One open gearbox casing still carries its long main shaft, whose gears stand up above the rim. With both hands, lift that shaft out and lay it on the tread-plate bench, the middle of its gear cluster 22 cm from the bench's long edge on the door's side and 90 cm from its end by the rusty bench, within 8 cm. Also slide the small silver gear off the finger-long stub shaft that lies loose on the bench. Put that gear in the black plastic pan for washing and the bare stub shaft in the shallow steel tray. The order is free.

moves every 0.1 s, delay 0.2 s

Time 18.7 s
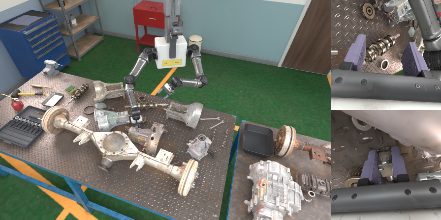C545 R440864568499600500404499471022e422795644 L493802603426558466433434533062e590806661

R500474500506501501500
R501463502509503500500
R503456504512506498500
R507457508515511495500
R513461512516516492500
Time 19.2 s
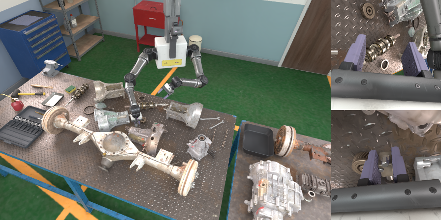C545 R440849569501599512403504476022e423789642 L493802603426558466433434533062e590806661

R518468515515521489500
R522473518514524487500e489494504
R523478519513526486500e480499510
R523480518511528486500e473503513
R524483517509529486500e468507518
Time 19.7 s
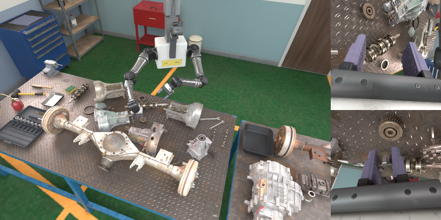C545 R450833577529591531405525516022e420785642 L493802603426558466433434533062e590806661

R524485517507530486500e464508522
R523486516506530487500e464507525
R522486515504531488500e465505525 L500500500
R522487514502531489500e466503527
R522488515501532490500
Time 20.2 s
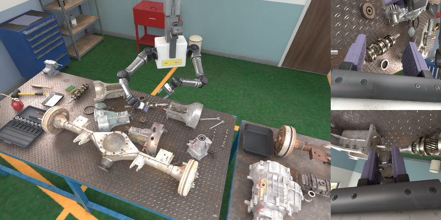C545 R463826585562577515435540565022e403788654 L493802603426558466433434533062e590806661

R523487515500532492500
R523486514499530494500
R522485512498526495500
R519485510498521495500
R515487507499514496500
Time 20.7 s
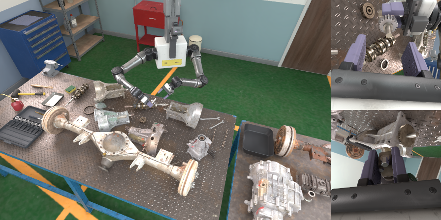C545 R474820593568569477483546587022e390786665 L493802603426558466433434533062e590806661

R510491504499508498500
R505494502499504499500
hold
hold
hold
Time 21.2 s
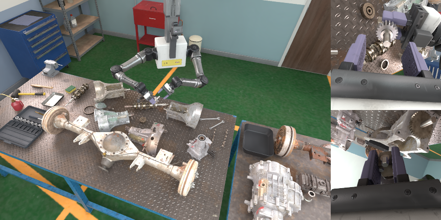C545 R479816595566566465497548588022e389784666 L493802603426558466433434533062e590806661

L497502499
L494505498
L490508496500501501500
L487510495
L485512494
L484511494
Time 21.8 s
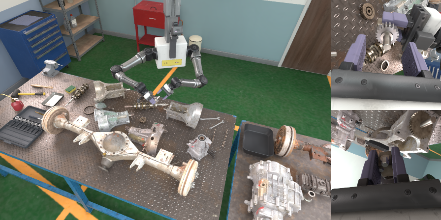C545 R479816595566566465497548588022e389785666 L490804602425558466434433533062e586808661

L486510494
L489508495499500500460
L493506496500500500460
L496504498500500500460
hold
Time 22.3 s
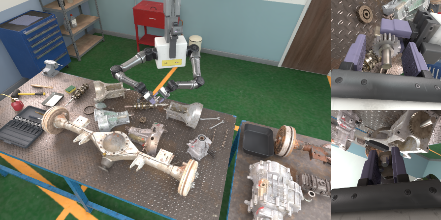C545 R479816595566566465497548588022e389785666 L483810599425557466434433534062e580809661

L499500499500500500460
L500500499500500500460
L501500499500500500490
L501500499500500500490
L500500500500500500490
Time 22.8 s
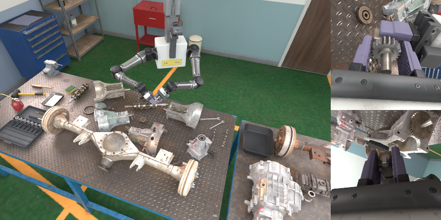C545 R479816595566566465497548588022e389785666 L482810598425557467434433534045e579809661

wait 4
L502499500
L504498501
L507495502
L510493503
L513490505
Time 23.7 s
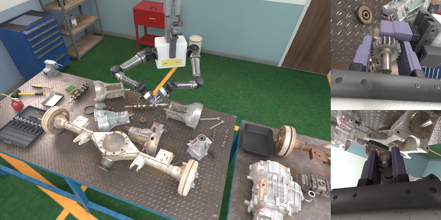C545 R479816595566567465497548588022e389785666 L483810599425557467434433534045e580809661

L515489506
L516488506e517495500
L516488506
L516488506
L515489506
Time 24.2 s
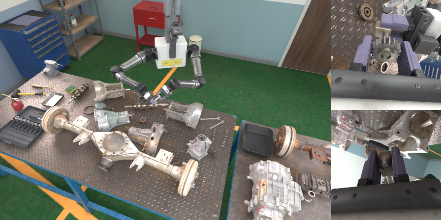C545 R479816595566567465498548588022e389784666 L490805602425557467434433534045e588807661

L510491505
L506493503
L503496501
hold
hold
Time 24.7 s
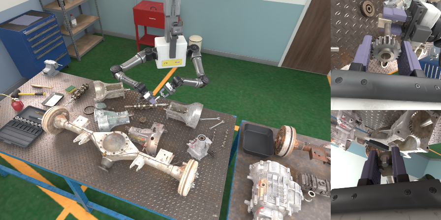C545 R479816595566566465498548588022e389784666 L496800604425557467434433534045e593806661

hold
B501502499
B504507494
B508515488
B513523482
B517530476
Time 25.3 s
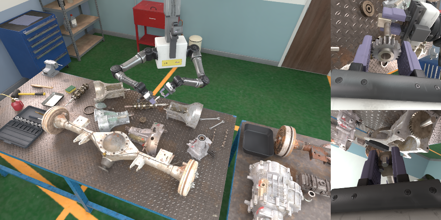C545 R479816595566566465498548588022e390784668 L496800604425557467434433535045e594806659

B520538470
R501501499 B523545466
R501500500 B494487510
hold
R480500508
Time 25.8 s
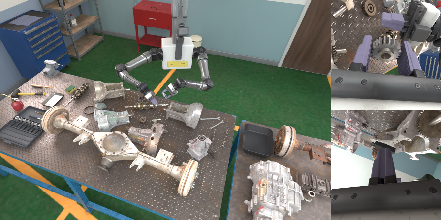C545 R485816591563566458507548587000e399785672 L502800600422558475438433541045e602806649

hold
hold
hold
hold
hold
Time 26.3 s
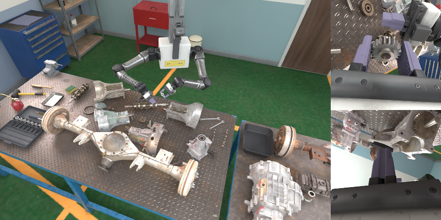C545 R484816592565565462503548587000e395785669 L501800601424558470435434538045e599806653

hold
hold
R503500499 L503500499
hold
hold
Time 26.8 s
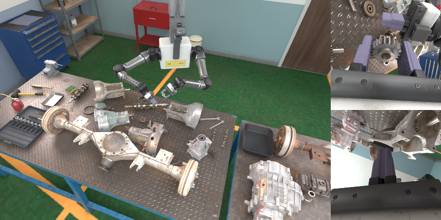C545 R482816593565566462503548588000e395784670 L499800602424557471436433538045e599806653

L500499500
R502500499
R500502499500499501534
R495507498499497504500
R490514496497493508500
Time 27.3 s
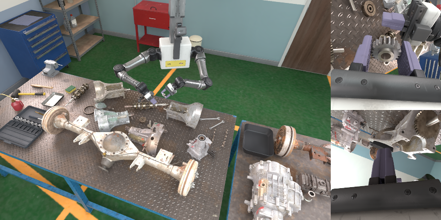C545 R481816593564566462502548588000e395785670 L499800602423557471436433538045e599806653

R486524492495488514500
R482530490494483519500
R481532490493478523500
R482529492493474525500
R486524494495472525500
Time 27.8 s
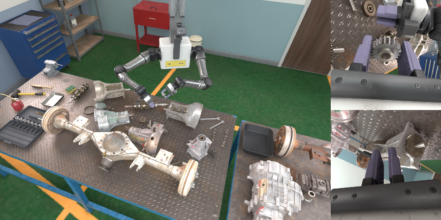C545 R474827590555578469472552581021e398787667 L498800602423557471436433538045e599806653

R490519496496472524500
R494517497498471522500e517496482
R497516498500470522500e520494480
R499514498502469521500e522496480
R501512499503469519500e523497480
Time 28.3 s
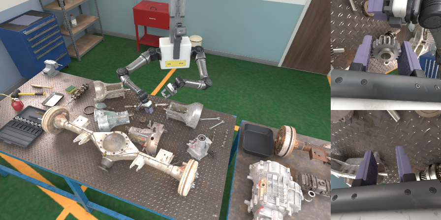C545 R468839587529595485418533548034e407786657 L498800602423557471436433538045e599806653

R502511500504472516500e521497483
R502508500504477513500
R501506499503485509500
R500503499502492505500
R500501500501496502500
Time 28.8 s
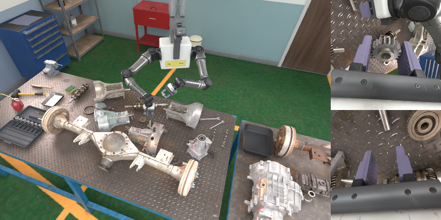C545 R469845587503600499400503502034e417784649 L498800602423557471436433538045e599806653

R500500500500499501500
hold
hold
R500503497
R500507492
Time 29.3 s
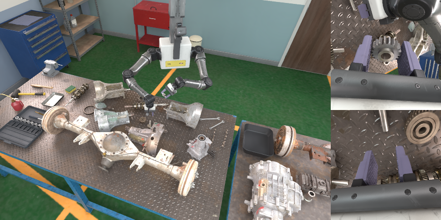C545 R469845587500600500400500497034e418784649 L498800602423557471436433538045e599806653

R500513486
R500519481500499500500
R500525480
R500528484499499500500
R499527491
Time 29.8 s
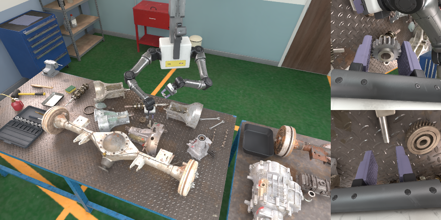C545 R469852580500600501400500496034e425789645 L498800602423557471436433538045e599806653

R499524496
R500518498
R500512499500500500466
R500508500
R500505500
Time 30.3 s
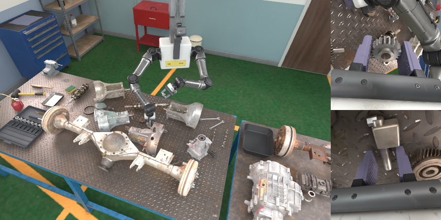C545 R469864577500600500400500496034e429795644 L498800602423557471436433538045e599806653

R500502500
hold
hold
hold
hold
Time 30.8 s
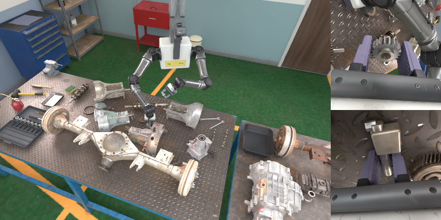C545 R469866577500600500400500496014e430796644 L498800602423557471436433538045e599806653

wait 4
R499499500
hold
hold
hold
R500496499
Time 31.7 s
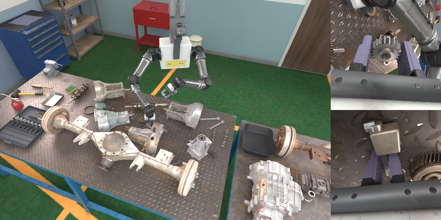C545 R468866577500600500400500496013e429796644 L498800602423557471436433538045e599806653

R500492500
R499484500e494488500
R498476501
R495465503499500500500
R493459506497501500500
R489455508492502500500
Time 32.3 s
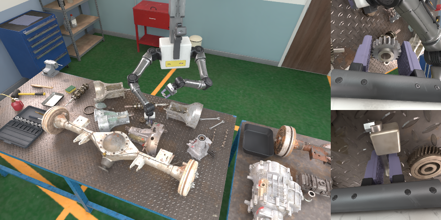C545 R468858577500600500400500496013e425790645 L498800602423557471436433538045e599806653

R486455510487503501500
R483456512480504502500e461477525
R482457513475505502500
R480456514471506502500
R480456514471506503500
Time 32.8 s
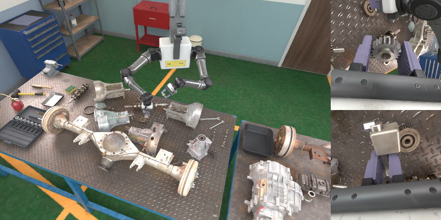C545 R461835583497597476400497501013e407779656 L498800602423557471436433538045e599806653

R482460513473506503500
R485465511477505502500
R489475507484503501500
R493484504490502501500
R497493502495501501500
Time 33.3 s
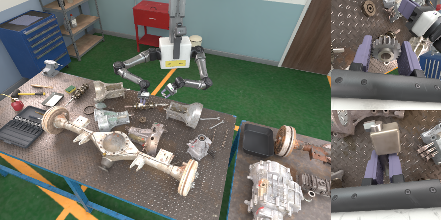C545 R452814590489575435401497513013e393775672 L498800602423557471436433538045e599806653

hold
hold
R500499499
hold
hold
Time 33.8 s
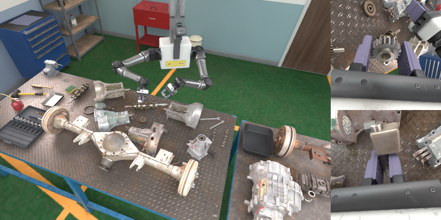C545 R450812590487571430401497515013e392775673 L498800602423557471436433538045e599806653

B501502498
B504508493
R500499500499500500500 B508516487
B513526480
R503500499 B517535473
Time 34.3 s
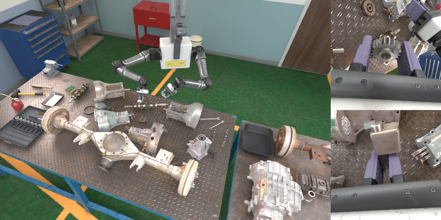C545 R450811591486570430401497517013e394775674 L498800602423557472437433539045e600806651

B519543467
B521550463
B523556459
B523561455
B521565453
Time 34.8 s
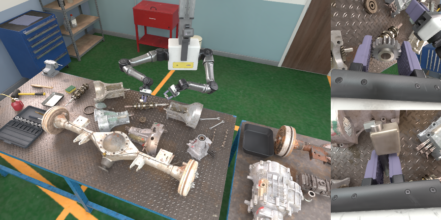C545 R457812593478570432404497528013e411775683 L506800598420557482442433546045e613806634

B519566452
B518567452
B515566453
B511563456
B508558459
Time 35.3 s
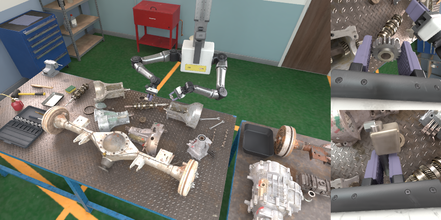C545 R468811599466570437411497545013e439775696 L517800595418557496451433556045e629806612

B506552464
B504545468
B502536474
B501527481
B500518488
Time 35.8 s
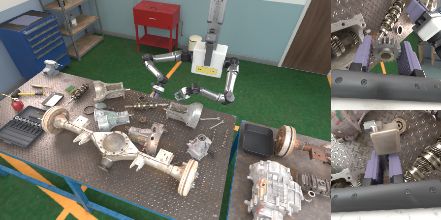C545 R479812607458570442417497556013e462775707 L527800596418557507458433562045e639806599

B500508494
hold
hold
hold
hold
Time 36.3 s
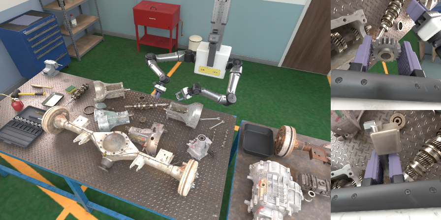C545 R480811608457570443419497558013e466775709 L528800597418557509460433563045e641806597

hold
hold
hold
hold
hold
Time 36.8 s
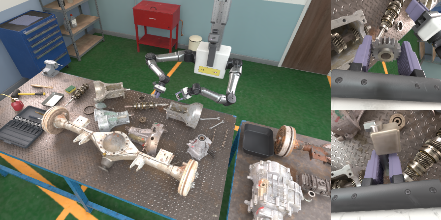C545 R481811608457570443419497558013e466775709 L529800597418557509460433563045e641806597

R499499502 L505500497499499500500
R497498504 L511500494497499499500
R495498508500501501500 L522501490495498498500
R493498512501503501500 L533501485493496497500
R491497517501503501500 L545502478490494496500
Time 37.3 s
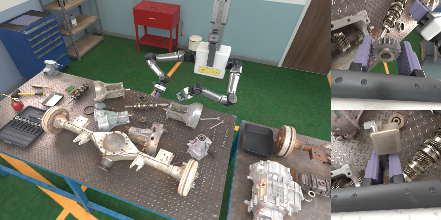C545 R480811610456570444419496558013e466775710 L533801595419559505458436565045e646806595

R490496520501503502500 L554502474488494496500
R488496522501504502500 L558502472486493495500
R488496523502504502500 L560502472486493495500
R488496523502504501500 L560502471486493495500e556492499
R487496522501504501500 L561502471486493495500e557491503
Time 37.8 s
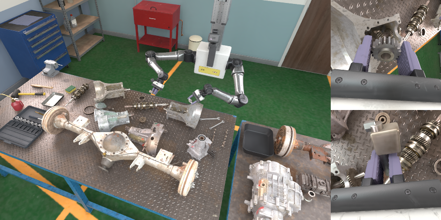C545 R474810621451570448423493563013e465774720 L562802582425563482446455571045e671805592

R487496522501504502500 L561502471487493494500e555490506
R487496523501503502500 L561504471488493493500
R488497523502503502500 L560507471490493491500
R487497523502504502500 L560510473492493489500
R487498522501504502500 L560513473494494487500
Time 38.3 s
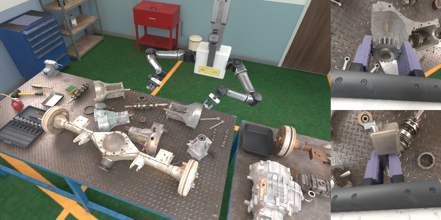C545 R468808633446570454427489568013e466774732 L594804566436565458433479571045e700801596

R487498523501504502500 L560516474496494485500
R488498523501504502500 L560518474497494484500
R488497523501504502500 L561518474498494484500e530486515
R488497522501503502500 L560517474498494484500e528486515
R487498522501503502500 L560517474499494483500e524488514
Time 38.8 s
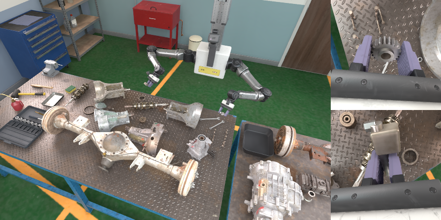C545 R461807646441569459433485573013e468773743 L626812552460575447423504564045e720795604

R487499523502504502500 L560518476500495484500e521492514
R487498523502504502500 L560519476502496485500e519491513
R488498523501504502500 L559522477506497487500
R488498523501504502500 L556523478511497490500
R487498523501504502500 L555527479518498492500
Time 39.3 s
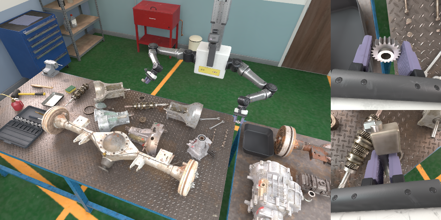C545 R454806658436568465438481576013e472772755 L658823539487584448422524558045e731790611

R487498522501503502500 L554529481522499494500
R488498522501503502500 L551530482523499496500
R488498523501504502500e509501519 L548531484523500496500
R487498523501504502500e509503519 L539533487520500497500
R487498523501504502500 L529536490515500498500
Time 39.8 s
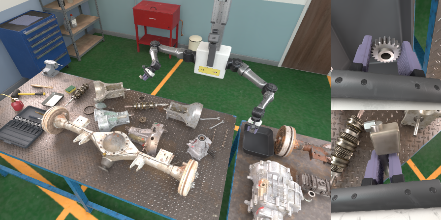C545 R448806670432567471444478580013e476771765 L687839529497599483423509564045e727791609

R487498524501504502500 L518538493509500498500
R488498524501504502500 L510538496505500498500
R488498522501503502500 L503534499
R488498521501503502500 L500528499
R490498518501503502500 L500518499
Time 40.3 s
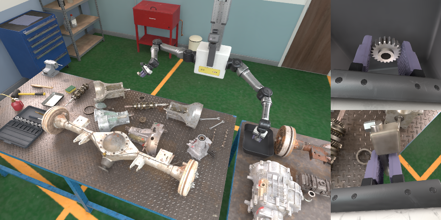C545 R441805682428565477450474583013e482771774 L696858526500600500423500564045e718798604

R493498515501502501500 L499511500
R495499510500502501500 L500506499
R497499506
R498499502 L500501500
hold
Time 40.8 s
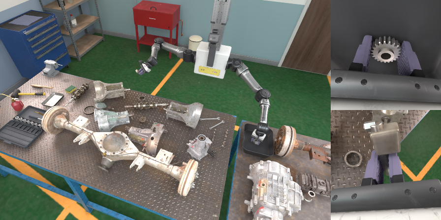C545 R438804690426564481454472585013e486770779 L696864526500600500423500564045e716801603

hold
hold
L500501500500500500517
hold
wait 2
L499500500
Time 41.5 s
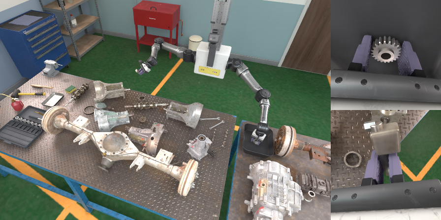C545 R437804690426564481454472585013e486770779 L697865526500600500423500564056e716801603

hold
L499499500
L500494500
L500486500
L500473500
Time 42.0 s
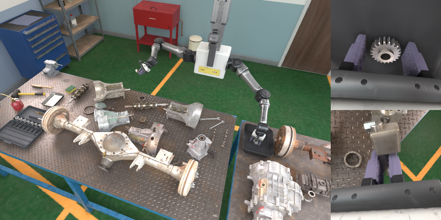C545 R437804690426564481454472585013e486770779 L696864526500600500423500564062e716800604

L500461500e511481501
L499452503496500500500e520477506
L499449508491500499500
L498452515484500497500
L497455521479500496500
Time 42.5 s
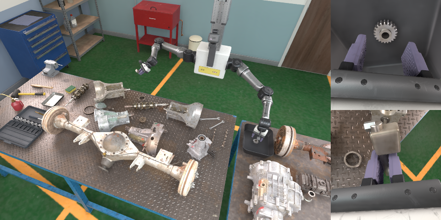C545 R437804689426564480454473585013e486770779 L696846527501600495423503564062e725791607

L495456525475500496500
L495457526473500496500
L495461524474500496500
L495466521478500496500
L495476515485501497500
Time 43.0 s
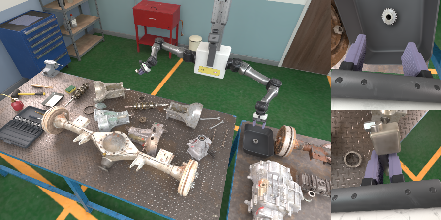C545 R437804690426564480454473585013e486770779 L695822539508589454425535555062e744781624

L497485509491501499500
L499493504496500500500
hold
L500501500500500500500
hold
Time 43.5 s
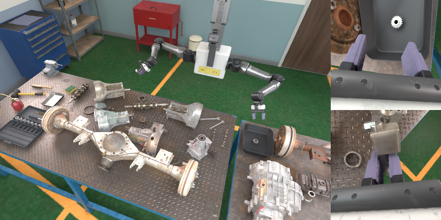C545 R437804690426564481454473585013e486770779 L693812545511577437426549547062e748778629

hold
B500498501
B500494502
B500489504
B500485505
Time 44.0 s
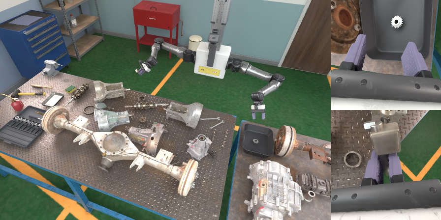C545 R437805689426564480454473585013e484770779 L693812545511577437426549547062e747778630

L498500500 B500481507
B500477508
B500472510
B500468511
B499464513
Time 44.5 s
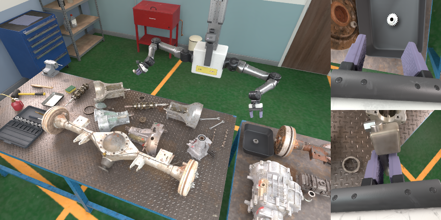C545 R429805688426564479452473583013e472770779 L688812550512577437425549545062e739778637

B498460514
B498457516
B498453517
B497449518
B496446519
